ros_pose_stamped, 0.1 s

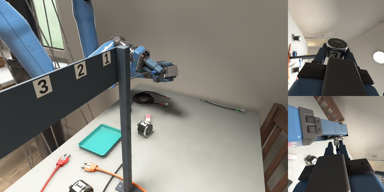R 514 64 274, 90 -17 -40, 32 -38 87, 22. L 554 84 273, 62 -71 34, -22 25 94, 56. Base. Camera 702 -648 558, -29 83 -48, 94 34 2
right_pose: {position: {x: 0.5144, y: 0.0643, z: 0.2740}, orientation: {x: 0.723, y: 0.423, z: 0.411, w: 0.360}}
right_gripper: {position: 0.0220}
left_pose: {position: {x: 0.5541, y: 0.0840, z: 0.2729}, orientation: {x: 0.540, y: 0.200, z: 0.287, w: 0.766}}
left_gripper: {position: 0.0563}
base: {forward: 0.0000, left: 0.0000, turn_left: 0.000}

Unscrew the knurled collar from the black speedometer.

right_pose: {position: {x: 0.5156, y: 0.0638, z: 0.2738}, orientation: {x: 0.816, y: 0.399, z: 0.375, w: 0.186}}
left_pose: {position: {x: 0.5542, y: 0.0838, z: 0.2733}, orientation: {x: 0.540, y: 0.199, z: 0.286, w: 0.766}}
left_gripper: {position: 0.0466}
base: {forward: 0.0000, left: -0.0001, turn_left: 0.000}
